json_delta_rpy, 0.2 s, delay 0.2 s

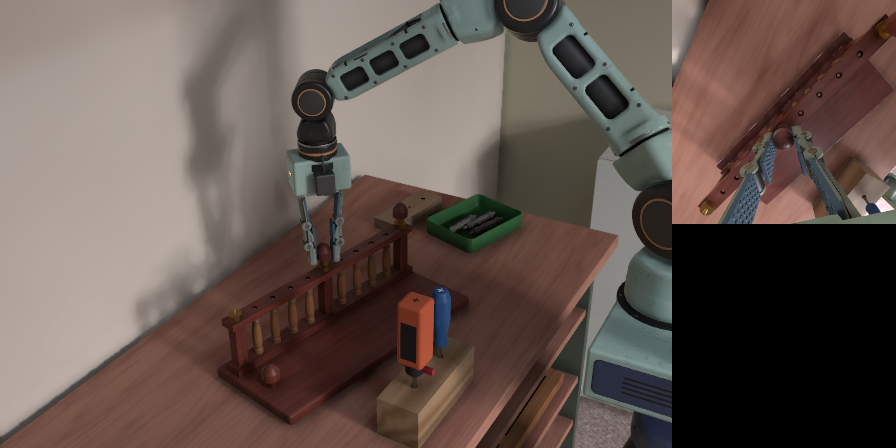R 592 44 164, -1 0 -100, -71 -71 0, 27. Base. Camera -139 1143 938, 47 -74 -48, -85 -52 -4

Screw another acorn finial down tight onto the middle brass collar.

{"arm": {"position": {"x": 0.0, "y": 0.4, "z": -0.1}, "rotation": {"roll": 0.1, "pitch": -0.1, "yaw": -23.6}, "grip": 0.16}}
